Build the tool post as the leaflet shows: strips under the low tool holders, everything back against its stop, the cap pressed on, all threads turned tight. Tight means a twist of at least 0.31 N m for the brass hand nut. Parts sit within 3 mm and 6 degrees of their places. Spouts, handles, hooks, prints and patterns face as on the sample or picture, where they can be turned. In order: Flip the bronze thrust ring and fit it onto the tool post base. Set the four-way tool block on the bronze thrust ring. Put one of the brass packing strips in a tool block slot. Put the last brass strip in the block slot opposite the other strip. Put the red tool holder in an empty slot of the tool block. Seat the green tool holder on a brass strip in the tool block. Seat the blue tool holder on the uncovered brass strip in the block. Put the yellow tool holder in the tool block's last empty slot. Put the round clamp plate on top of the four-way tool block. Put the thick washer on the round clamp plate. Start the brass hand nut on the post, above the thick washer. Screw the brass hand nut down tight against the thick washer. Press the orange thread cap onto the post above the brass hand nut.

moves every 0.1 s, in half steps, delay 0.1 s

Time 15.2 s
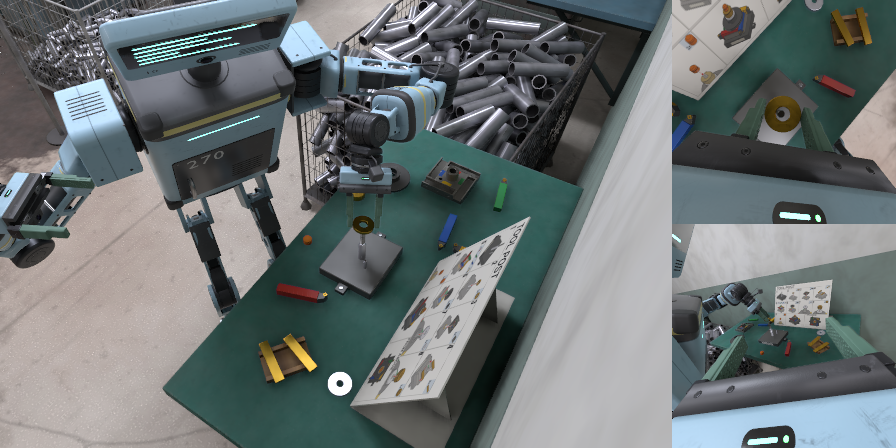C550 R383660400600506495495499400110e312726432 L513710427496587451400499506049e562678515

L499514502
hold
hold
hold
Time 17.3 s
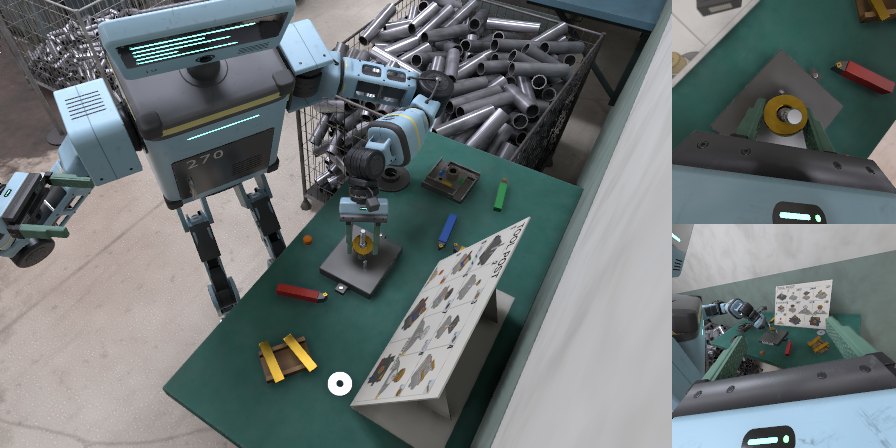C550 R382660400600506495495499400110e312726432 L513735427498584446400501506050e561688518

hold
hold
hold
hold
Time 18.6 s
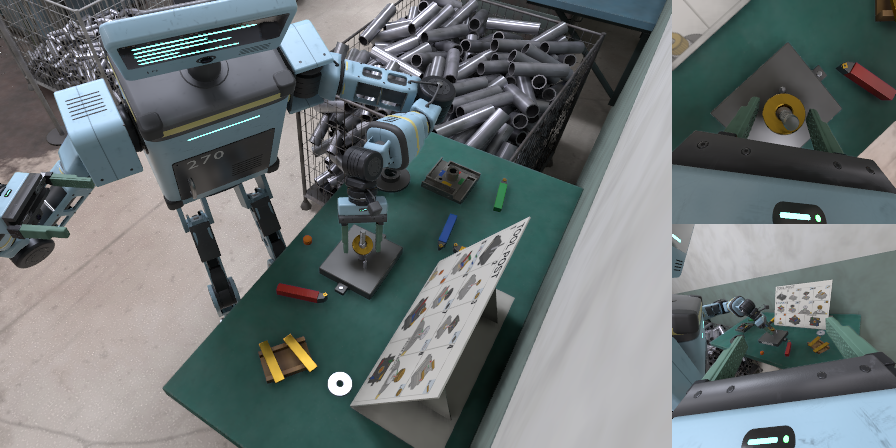C550 R383660400600506495495499400110e312726432 L513733428501591458400498494066e561687511

L503488497520476502500
L503488497520476504500e491488455
L503488497518478503500e493486462
L501492498516482503500e494490471
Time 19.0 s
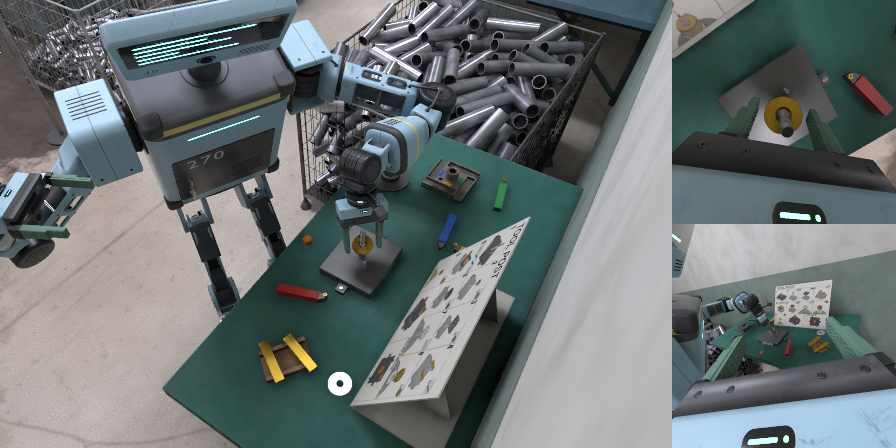C550 R383660400600506495495499400110e312726432 L514730427505596472403498477066e559686502

L501496498511488503500
L502496499506492502500
L500498500
hold
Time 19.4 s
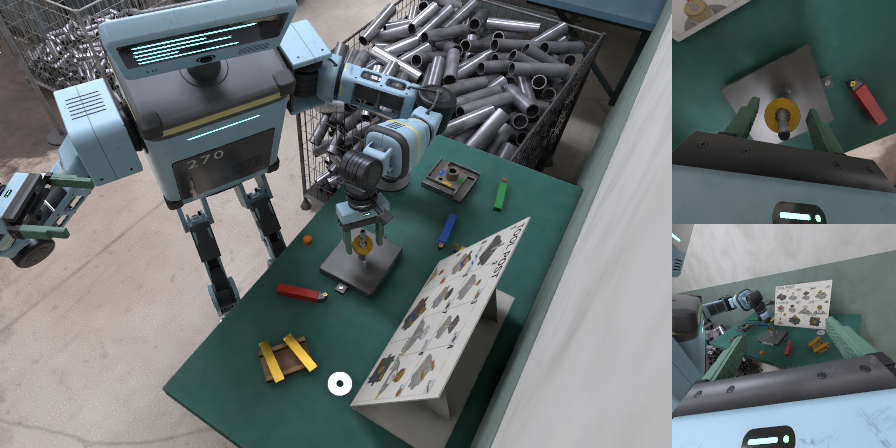C550 R383660400600506495495499400110e313726432 L514729427505598481406499467066e558684498

hold
L500500500500500500460
L500500500500500500460
L500500500500500500460
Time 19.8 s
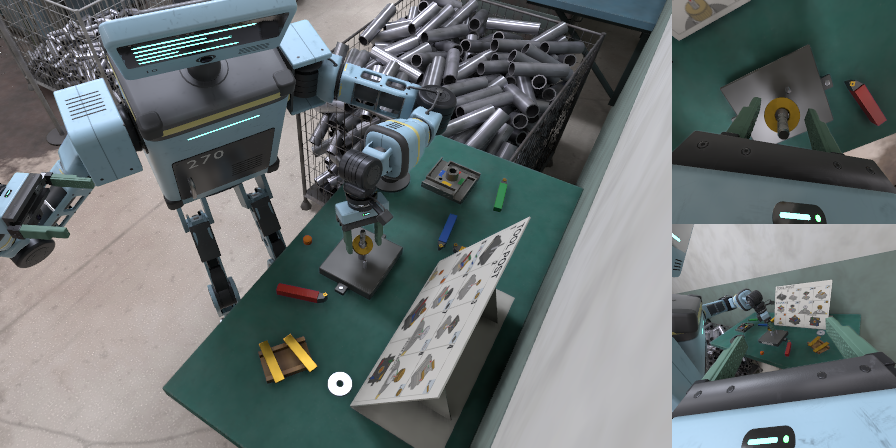C550 R383660400600506495495499400110e313726432 L514729427506598481406499466055e558684497

L500502500500500500460
L500502500500500500490
L500502500500500500490
L500502500500500500490
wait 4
L500500500498500499500
L500500500494500498500
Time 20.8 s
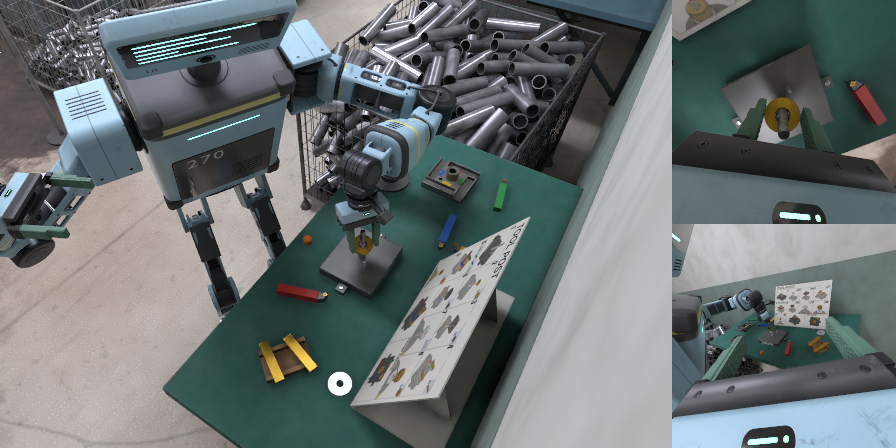C550 R383660400600506495495499400110e313726432 L514729427506598481406499466048e558684497

L500498500487500496500
L499496502481500494500
L499494502476500491500
L499492502472500489500
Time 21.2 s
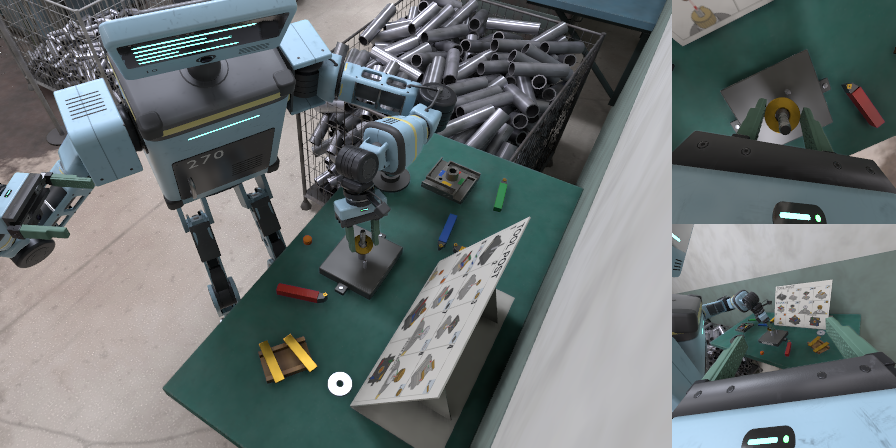C550 R383660400600506495495499400110e313726432 L514728427509595470406499466048e559685501

L499492502470500489500
L499490502470500489500
L499490504474500490500
L499492504477500493500
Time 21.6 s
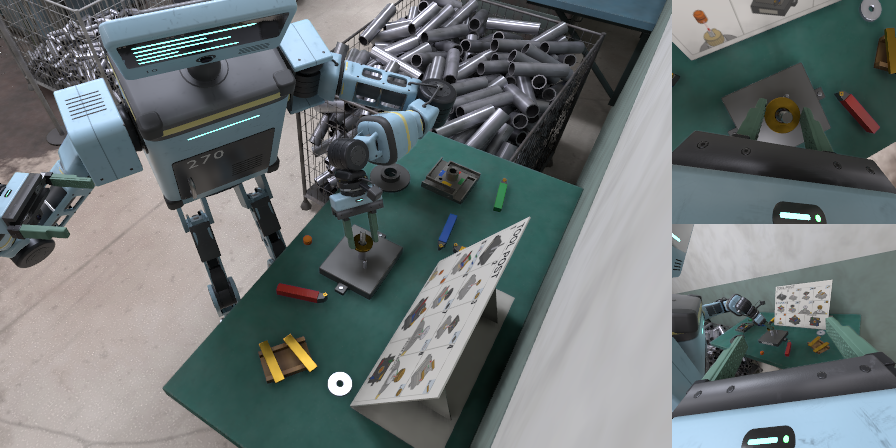C550 R383660400600506495495499400110e313726432 L514726427517585450406499466048e560686507

L499496502485500495500
L500496500490500497500
hold
hold
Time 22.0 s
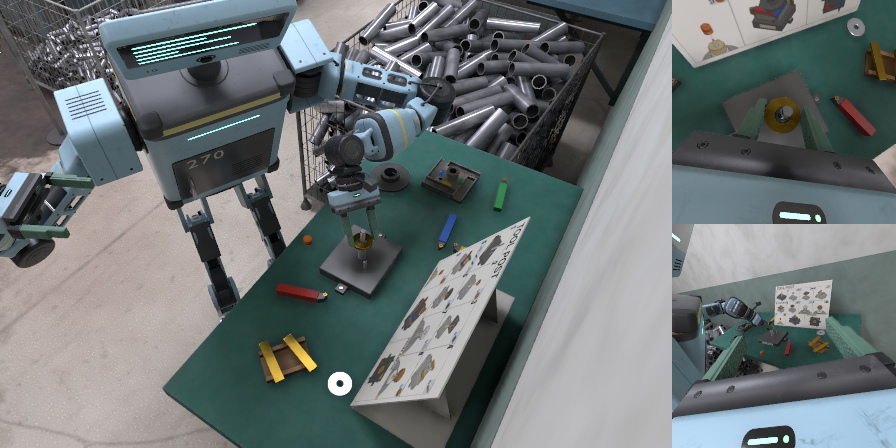C550 R383660400600506495495499400110e313726432 L514725428520579441406499466048e561688511

hold
L501502498
L501504496
L501506498
L500508500
L500510500
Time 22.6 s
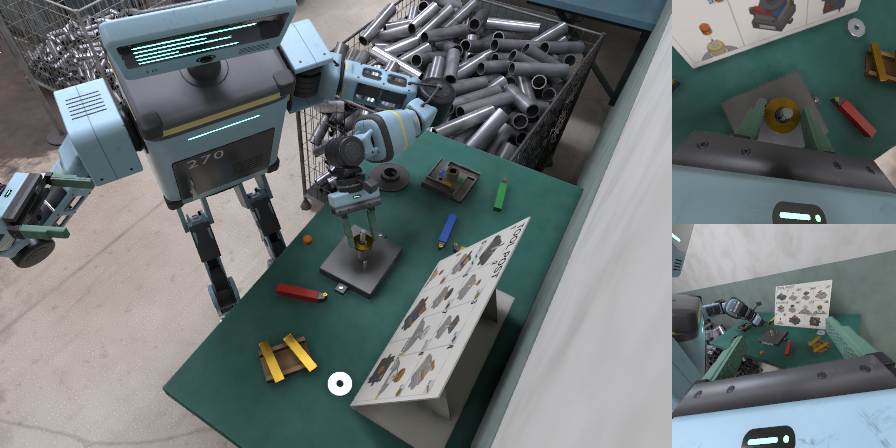C550 R383660400600506495495499400110e313726432 L514726427520579441406499466048e560688511

L500510500
L500512500
L500510500
L500508500e501496498
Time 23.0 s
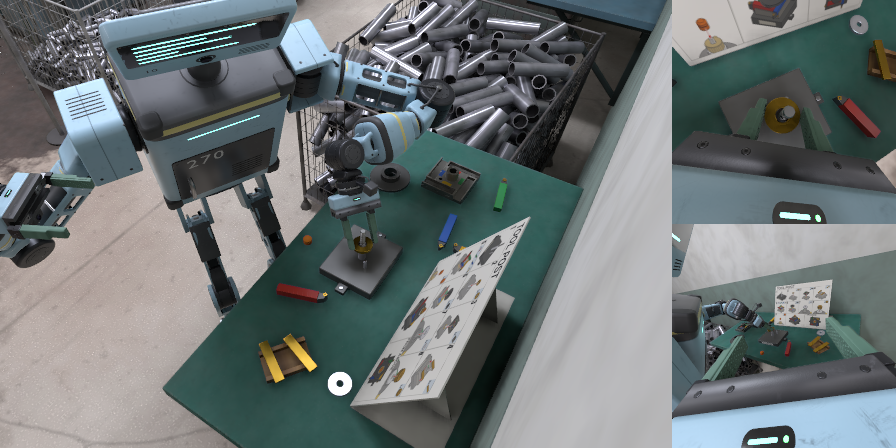C550 R383660400600506495495499400110e313726432 L514728427520579441406499466048e560689511

L500506500
hold
hold
hold
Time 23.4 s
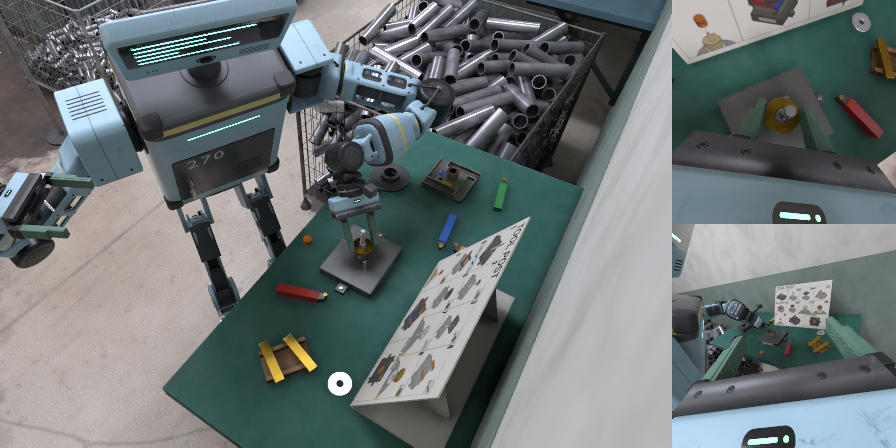C550 R383660400600506495495499400110e312726432 L514730427520579441406499466048e560689511

L500510500
L500520500
L501528498
L501532498
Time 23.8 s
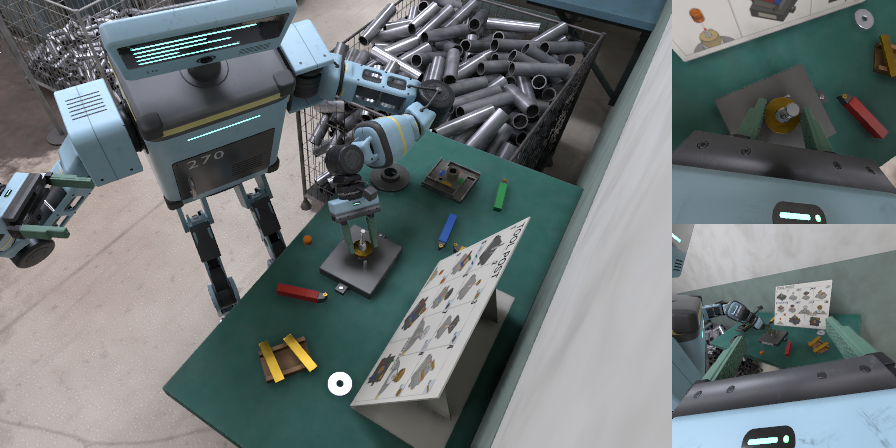C550 R383660400600506495495499400110e312726432 L514733427520579441406499466048e560690511

L501530498
L500524500
L500518500
L499514502501500498510
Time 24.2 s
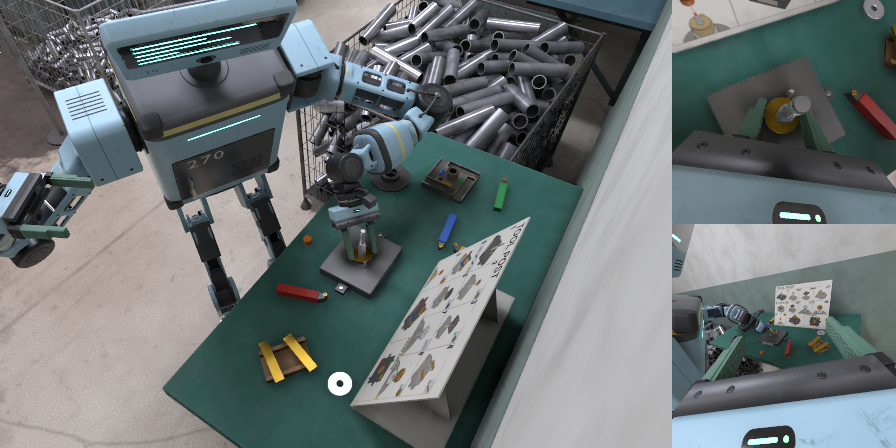C550 R383660400600506495495499400110e312726432 L514738427520579441406499466048e559693512

L499508502500500500509
hold
hold
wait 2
Le502488494
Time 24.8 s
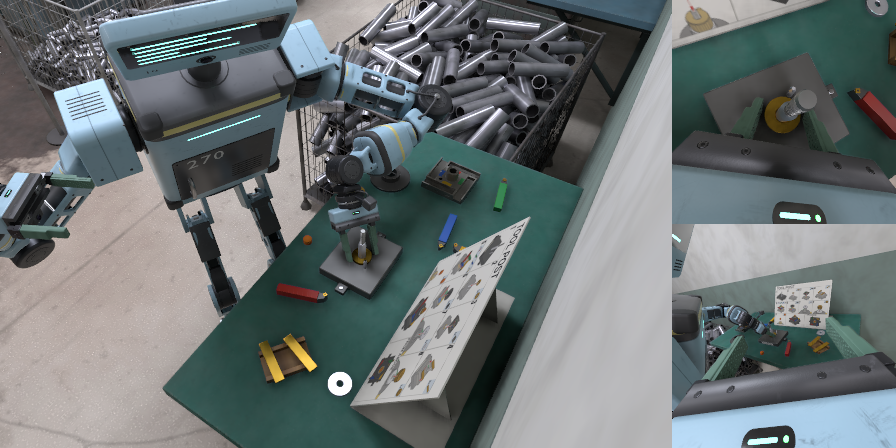C550 R383660400600506495495499400110e312726432 L514740427520579441406499466057e559694512

Le505472489
Le507462485
Le505456483
Le505458485
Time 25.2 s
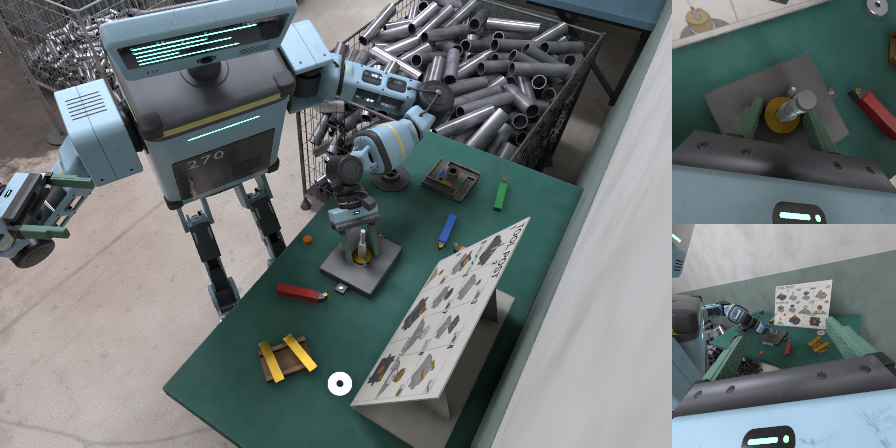C550 R383660400600506495495499400110e312726432 L514740427520578441406499466057e560689511

Le503460484
L500500500e503460484
Le500458481
Le498460480
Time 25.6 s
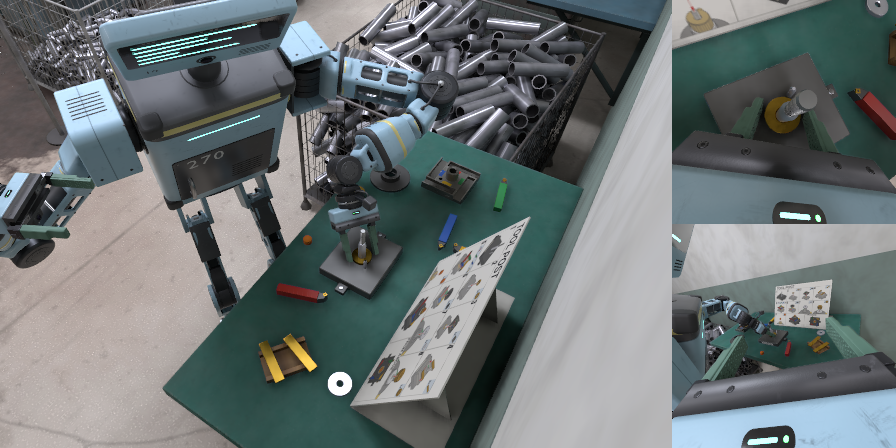C550 R383660400600506495495499400110e312726432 L514740427520578441406499466057e561680507

Le498458480
Le497460482
hold
hold
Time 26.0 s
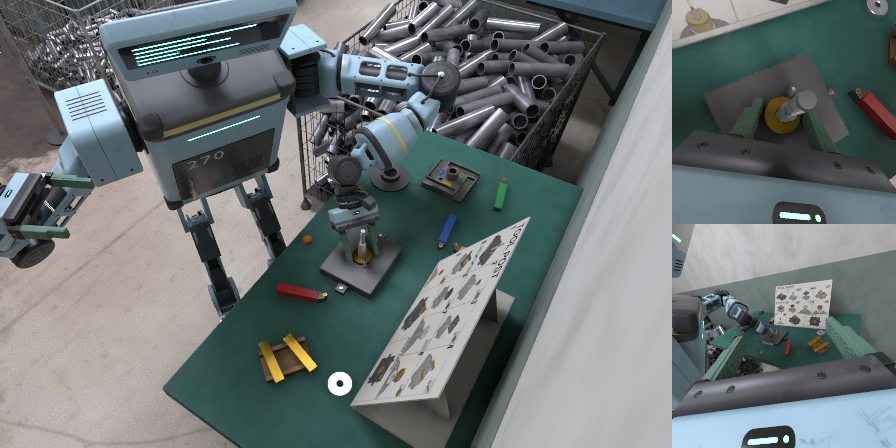C550 R383660400600506495495499400110e312726432 L514740427520578441406499467057e561671504

hold
L504492495
L505480489
L509462478e497468495
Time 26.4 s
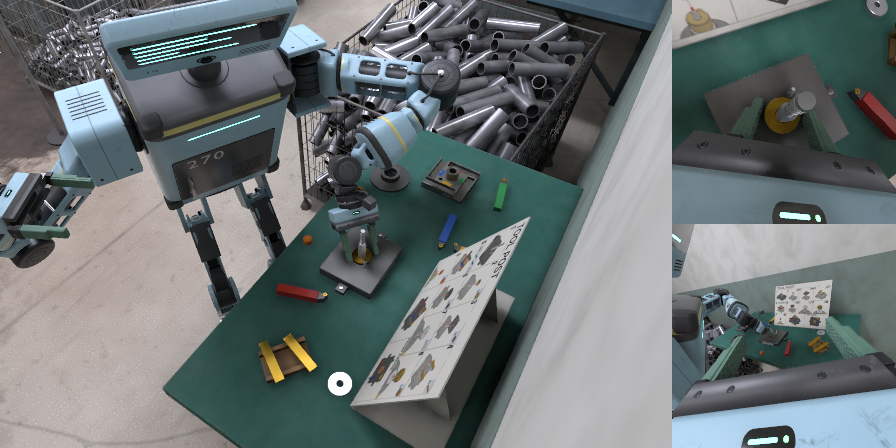C550 R383660400600506495495499400110e312726432 L514739427520579441406499467057e561670503

L513446471
L520434468
L527430475
L535440490
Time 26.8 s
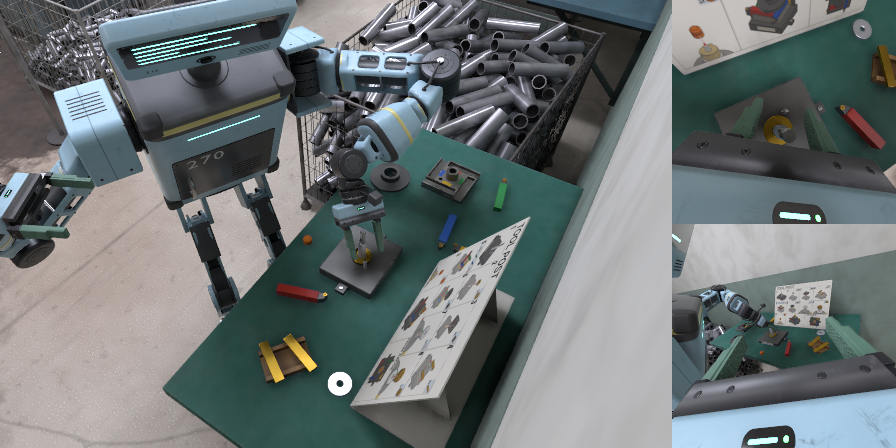C550 R383660400600506495495499400110e312726432 L517728421520579441406499467057e560663504

L541454508502502499492
L560470529e510492576
L576482546502504501500e508508605
L580492560e504522618
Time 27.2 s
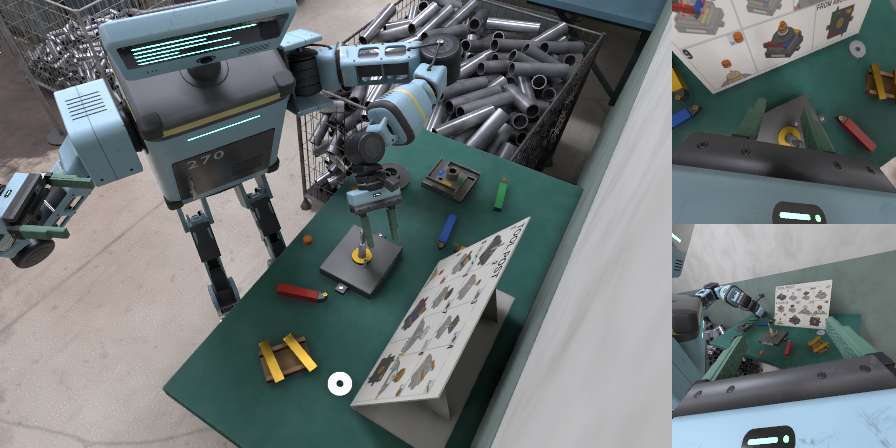C550 R383660400600506495495499400110e312726432 L527718422520579442405500467049e562659515

L578500568500504500500e494534622
L572504574500506500500e484544623
L567504581502506501500e472546619
L560502585502504501500e461548614
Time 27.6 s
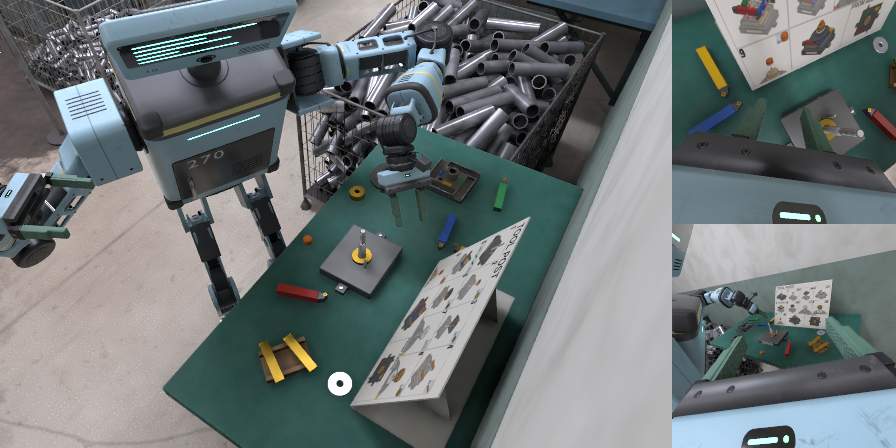C550 R383660400600506495495499400110e313726432 L544717437517580442404500471049e560666541

L554502590502504501500e452552609
L545504593502506501500e442558601
L538504595e435554595
L528504592501504498500e431550581
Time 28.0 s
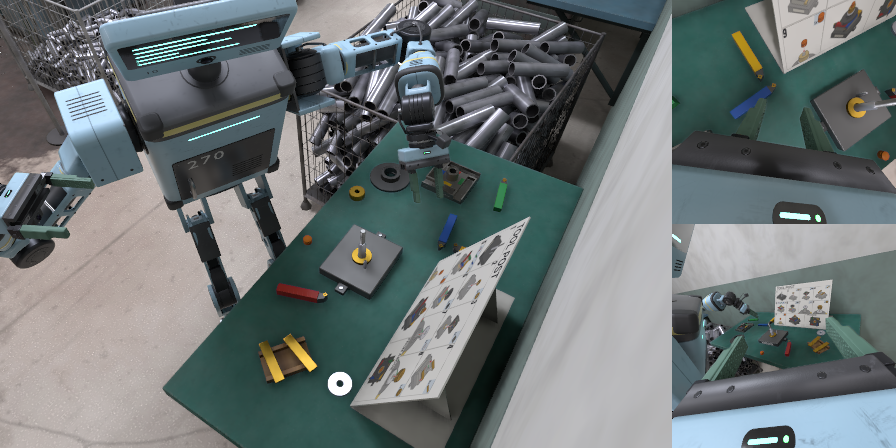C550 R383660400600506495495499400110e312726432 L555718454515580442403499474049e550678565

L520504586502506499500
L514500563
L513504546502502501500
L523504541502504501500
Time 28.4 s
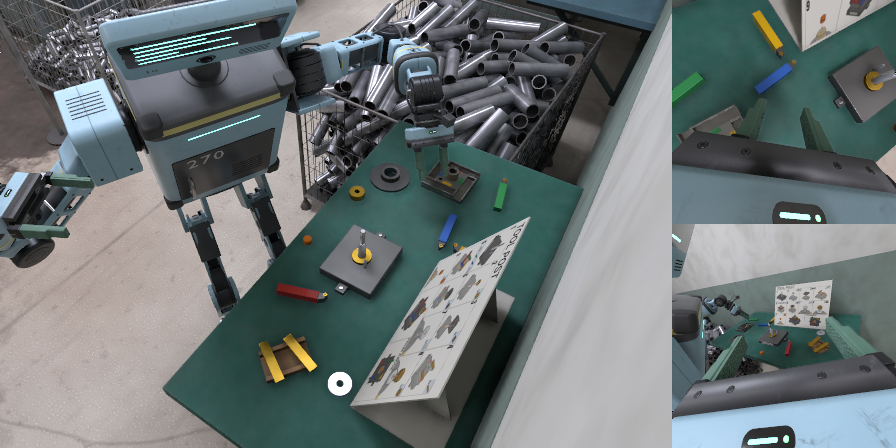C550 R383660400600506495495499400110e312726432 L560718473513580442403500478049e536686580

L537502543e476514516
L552502556502504501500e474518517
L564504565502504501500e477514514
L560510562502504501500e481506513
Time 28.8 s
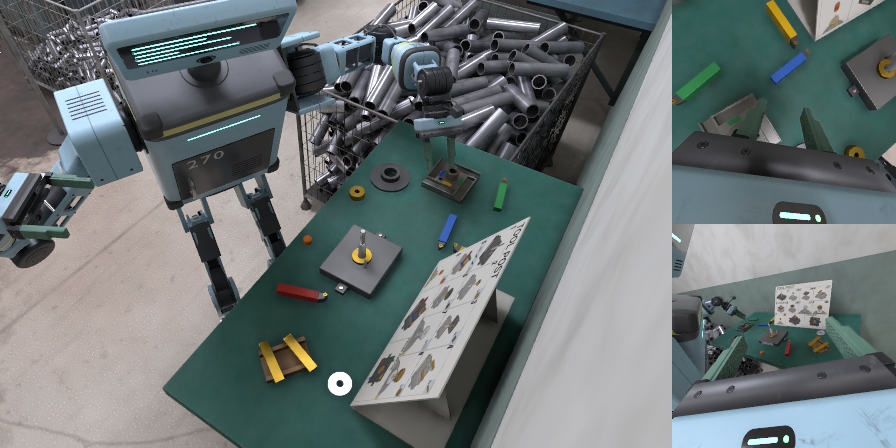C550 R383660400600506495495499400110e312726432 L568719484511581443402499481049e530690585

L549518553502504501500e487506509
L533534535e487508509
L519546518501502498500e490508505
L508542509e493508502
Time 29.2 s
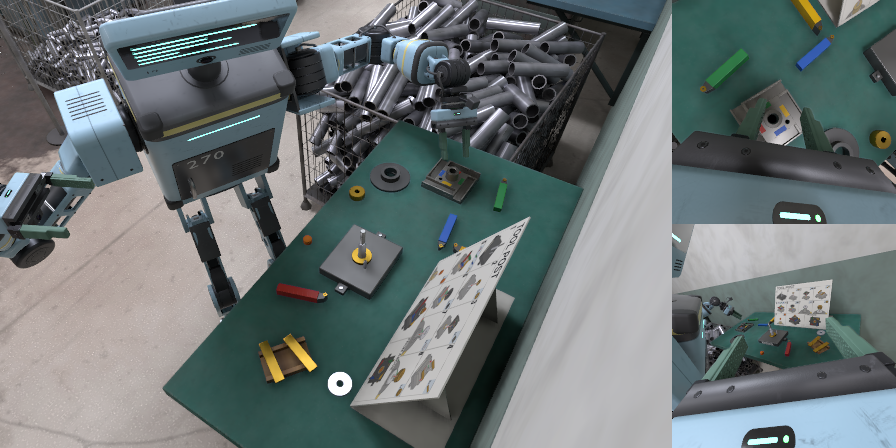C550 R383660400600506495495499400110e312726432 L579723496509582443401499483049e527691587

L501528502
L500514500
hold
hold
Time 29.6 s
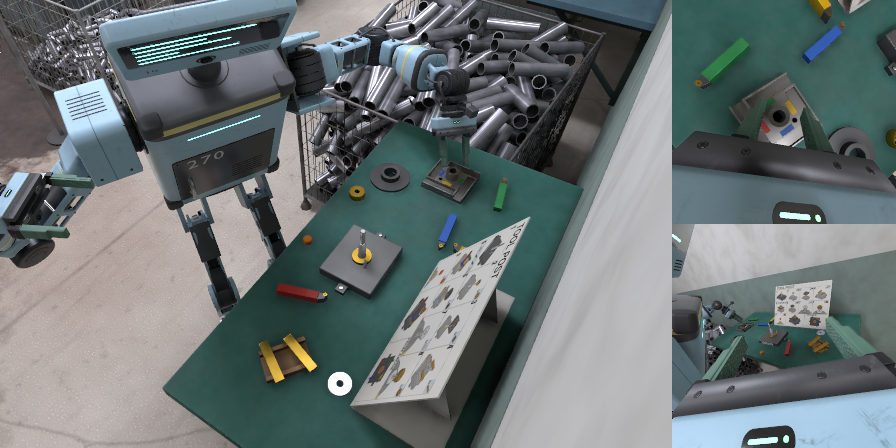C550 R383660400600506495495499400110e312726432 L580730497509582443401500484049e526692587

hold
L500506500
L501514502
L503524503
L503532503
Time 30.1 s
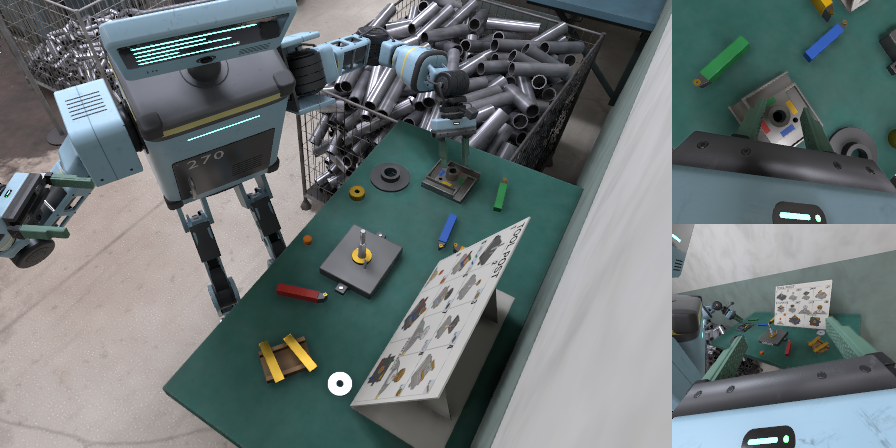C550 R383660400600506495495499400110e312726432 L580731497509582443401500484049e526692587

L501534502
L499534502e496508501
L500526500e496510501
L500516500
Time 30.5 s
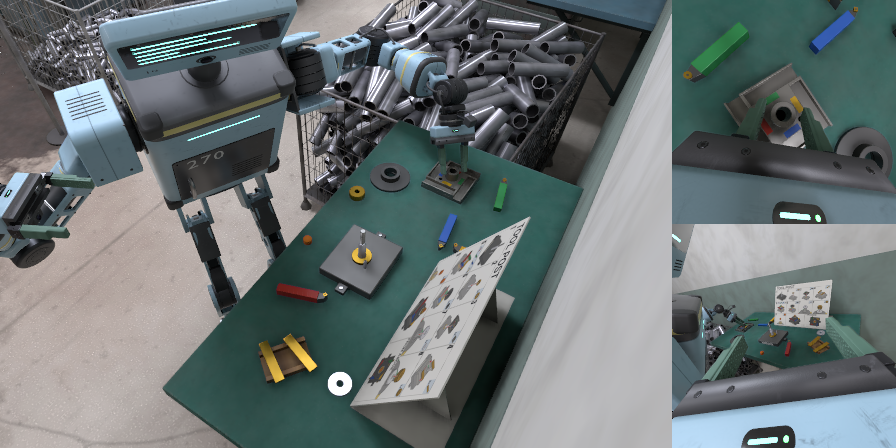C550 R383660400600506495495499400110e312726432 L581738497509582443401500484049e525693587

L500508500
hold
hold
L500500500500500500460
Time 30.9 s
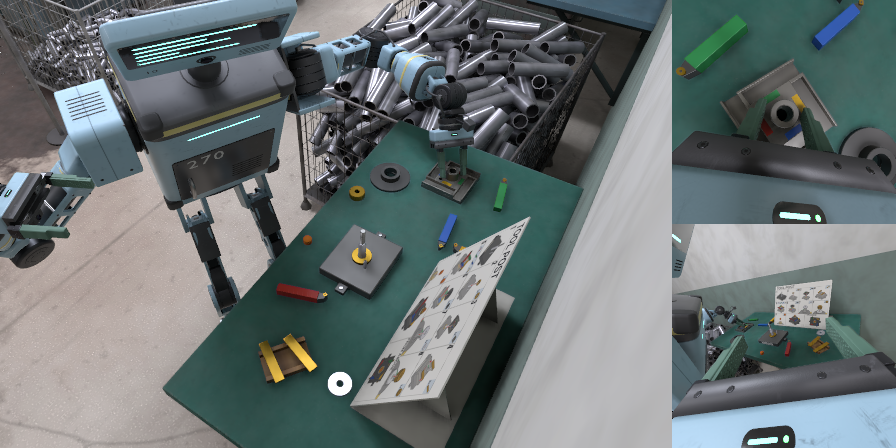C550 R383660400600506495495499400110e312726432 L581741497509582443401500484049e525694587

L500500500500500500460
L500500500500500500460
L500500500500498500490
L500500500500498500490
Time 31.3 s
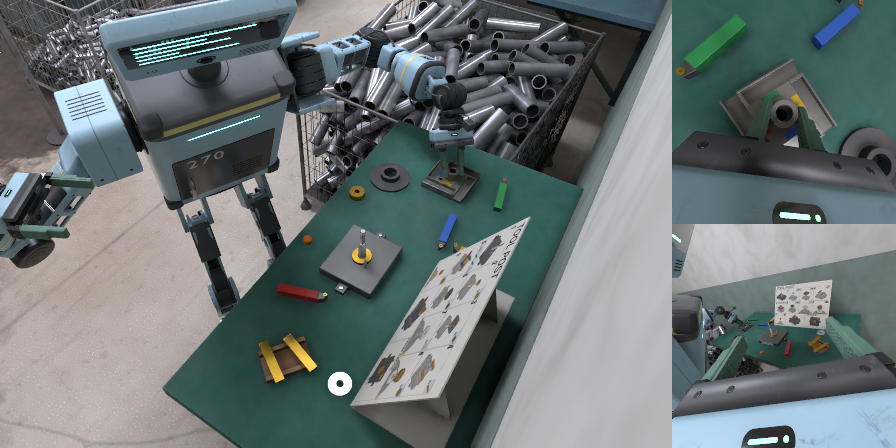C550 R383660400600506495495499400110e312726432 L581741497509582443401500484034e525694587

L500500500500500500490
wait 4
L500490500
L501476498500500500500
L494454492500496500500
L487434481499490498500e502492501
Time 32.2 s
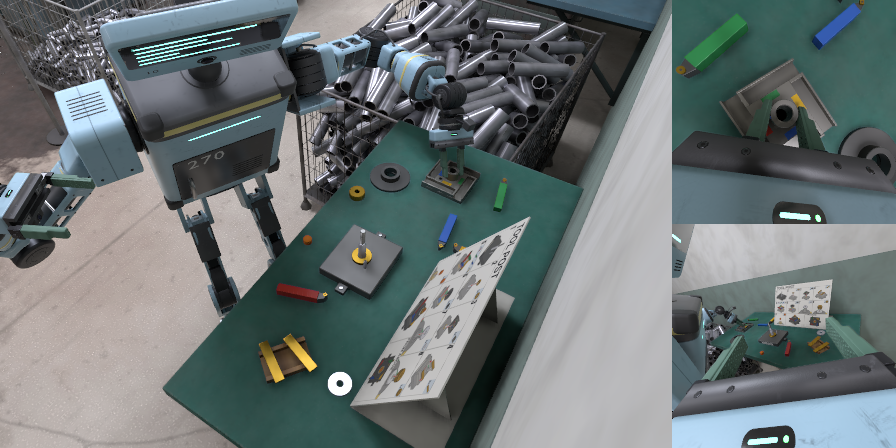C550 R383660400600506495495499400110e312726432 L581740498509582444401499483034e525693587

L468426467497480497500e501498498
L454438452496470499500e505494497
L451454447496468499500e516490490
L458466454498472499500e521494486
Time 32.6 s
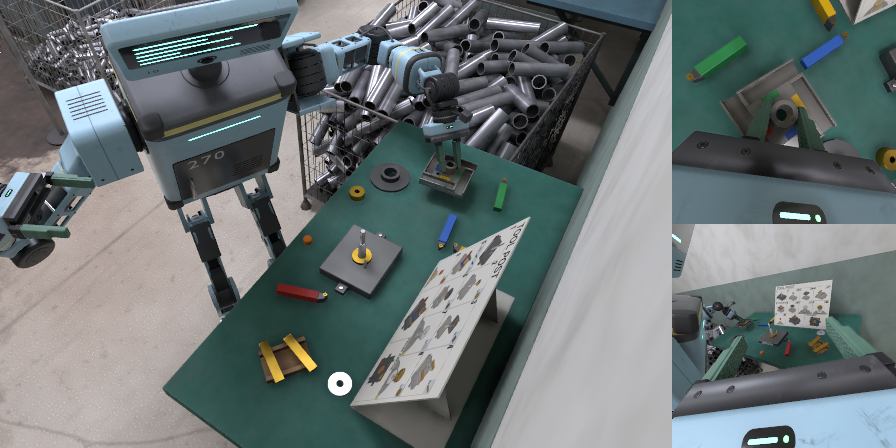C550 R383660400600506495495499400110e312726432 L575729491518582446405500468034e527691587

L476472463498478501500
L491476468498482501500
L504476459498478499500
L507468442499472498500
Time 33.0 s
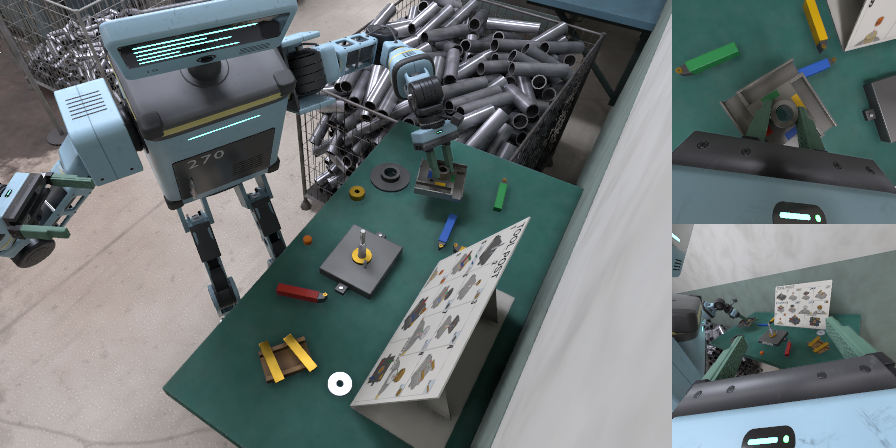C550 R383660400600506495495499400110e313726432 L570725482527582450413499451034e533689583

L499462422498468499500
L486460410498464499500
L469460409498462499500
L453462413498464499500
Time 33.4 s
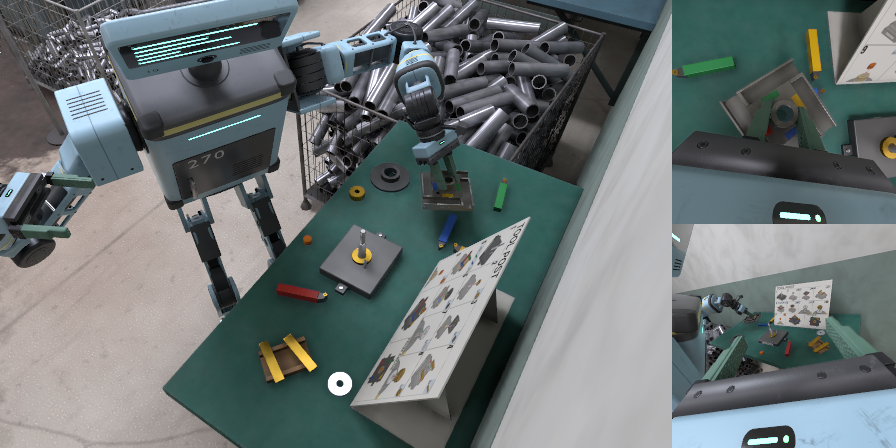C550 R383660400600506495495499400110e313726432 L570720466539582458427500431034e549678566

L438462423498466499500
L427462432499468498500e531422357
L416464445499466498500e515426356
L411460456498464499500e497432359
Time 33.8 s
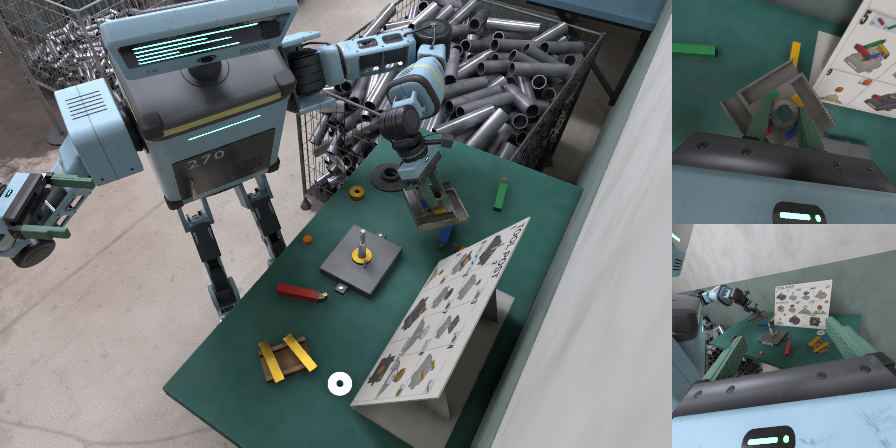C550 R383660400600506495495499400110e313726432 L557714449548582470448500414034e561661536

L405462475498464499500e483444369
L407458488497464497500e474446386
L420466501499468498500e474460408
L438470504498474499500e472466433
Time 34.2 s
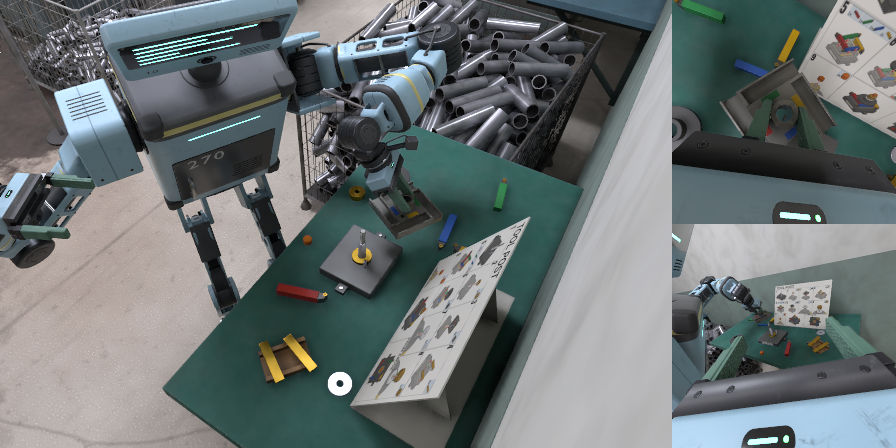C550 R383660399600506495495499400110e312726432 L538708442555582484474499404034e558649507

L456476499498480499500e475470451
L467476486501480498500e471466449
L464470468501474498500e455456434
L451468454499468498500e440446423
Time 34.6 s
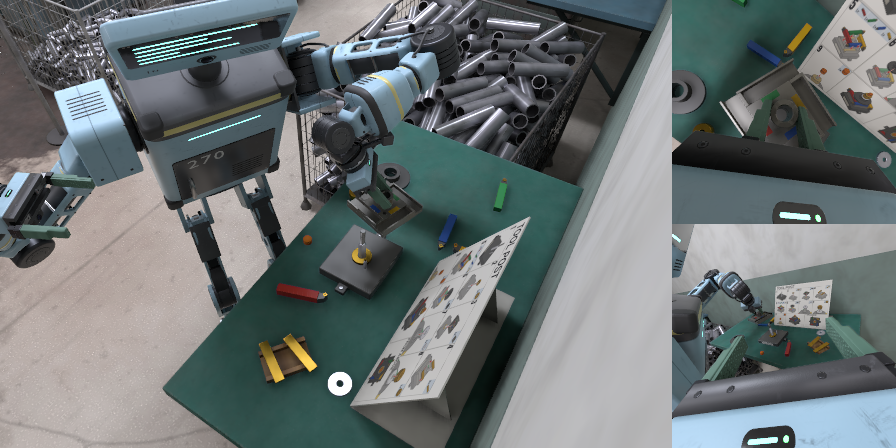C550 R383660400600506495495499400110e312726432 L527704441557582494491499400034e553642494

L448470453498468499500e432448427
L454480459499472498500e442468436
L469506472499482498500e461496448
L482528484498490499500e483514466
